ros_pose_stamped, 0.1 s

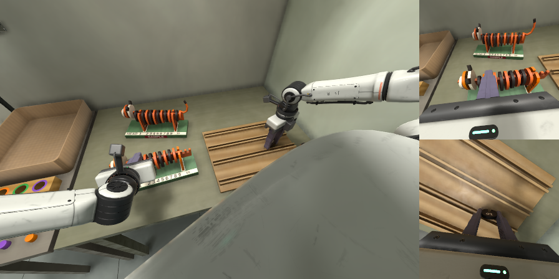R 314 -540 40, 0 0 -100, -7 -100 0, 42. L 522 -42 140, 78 -28 -56, -35 -94 -1, 0. Base. Head -38 49. Camera 130 -48 587, 52 -40 -76, -61 -79 0
right_pose: {position: {x: 0.3139, y: -0.5405, z: 0.0399}, orientation: {x: -0.999, y: 0.036, z: 0.002, w: 0.001}}
right_gripper: {position: 0.0425}
left_pose: {position: {x: 0.5223, y: -0.0422, z: 0.1401}, orientation: {x: 0.870, y: -0.159, z: 0.460, w: 0.079}}
left_gripper: {position: 0.0000}
base: {forward: 0.0000, left: 0.0000, turn_left: 0.000}
head: {pan: -0.661, tilt: 0.861}

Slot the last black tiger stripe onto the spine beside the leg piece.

right_pose: {position: {x: 0.3141, y: -0.5406, z: 0.0400}, orientation: {x: -0.999, y: 0.036, z: 0.003, w: 0.000}}
right_gripper: {position: 0.0326}
left_pose: {position: {x: 0.5214, y: -0.0416, z: 0.1344}, orientation: {x: 0.874, y: -0.159, z: 0.453, w: 0.077}}
